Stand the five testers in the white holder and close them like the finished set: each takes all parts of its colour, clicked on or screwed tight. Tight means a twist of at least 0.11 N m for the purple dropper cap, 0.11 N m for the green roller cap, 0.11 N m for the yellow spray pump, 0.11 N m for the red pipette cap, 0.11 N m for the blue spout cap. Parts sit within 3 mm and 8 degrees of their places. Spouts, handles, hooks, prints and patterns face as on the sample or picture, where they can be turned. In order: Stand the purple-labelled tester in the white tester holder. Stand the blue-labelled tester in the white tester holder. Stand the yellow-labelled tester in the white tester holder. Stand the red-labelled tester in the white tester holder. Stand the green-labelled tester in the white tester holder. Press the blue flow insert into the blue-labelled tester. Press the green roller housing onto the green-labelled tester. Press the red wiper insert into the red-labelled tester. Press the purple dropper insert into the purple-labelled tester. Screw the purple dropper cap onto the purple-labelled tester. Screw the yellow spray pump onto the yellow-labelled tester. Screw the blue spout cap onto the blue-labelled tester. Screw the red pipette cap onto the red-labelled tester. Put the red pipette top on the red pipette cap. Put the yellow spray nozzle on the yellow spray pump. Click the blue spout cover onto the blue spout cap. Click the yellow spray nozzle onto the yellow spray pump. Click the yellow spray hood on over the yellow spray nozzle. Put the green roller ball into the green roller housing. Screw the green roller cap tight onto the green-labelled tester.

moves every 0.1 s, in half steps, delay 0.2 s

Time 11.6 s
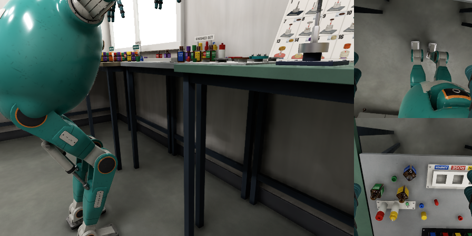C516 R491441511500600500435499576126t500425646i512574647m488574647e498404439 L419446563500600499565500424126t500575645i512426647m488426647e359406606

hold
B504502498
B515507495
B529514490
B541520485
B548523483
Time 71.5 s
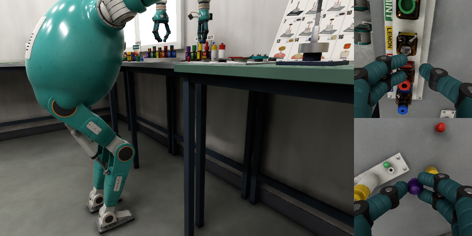C516 R535478554500600500481500598010t500486645i512514646m488513646e520419480 L478475573500600500580500561021t500520645i512482646m488481646e423408624

R410494548 L461504597501496502500e429516549
R407496551 L462506599500496500500e428520544
R407494554 L462508599500496500500e427520540
R406496552 L461510597501496502500e430522535
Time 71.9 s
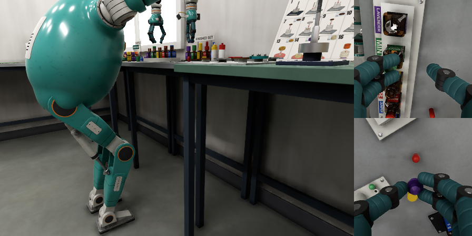C516 R518477563500600500481500598010t500486645i512514646m488513646e518416488 L469476595500600500578500563033t500526645i512476646m488476647e407411637

R406498552 L461512597501496502500e431522529
R406500552 L462514599500496500500e434524524
R408500552 L464514597500496500500e438524520
R408500552t500511496i500489496 L463514596501496502500e445522515
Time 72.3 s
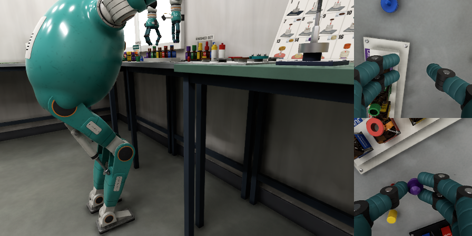C516 R497476575500600500481500598010t500486645i512514646m488513646e513412501 L461477616500600500576500565033t500526645i512476646m488476647e391415645

R408502552 L463516596501496502500e446520511
R411504550 L463518596500496500500
R416504546 L463520596500496500500
R428508539e457498551 L466522591502496499500
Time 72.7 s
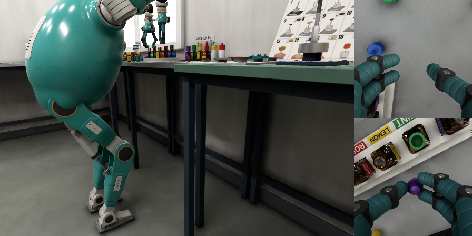C516 R476476586500600500481500598010t500485645i512514646m488513646e504410517 L453481638500600499574501567033t500526645i512476646m488476647e378420648

R445510530e463500541 L469524582503496500500
R461512522e473500527 L474524569501496502500
R476514515e484504518 L478526555500496500500
R488508507 L487524537502496499500
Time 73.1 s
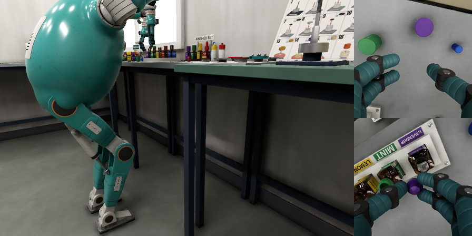C516 R460477595500600500481500598010t500485645i512513646m488512646e495410528 L445485658500600500572500570033t500526645i512476646m488476647e370425649

L492522522
L498512510500498500500
hold
hold
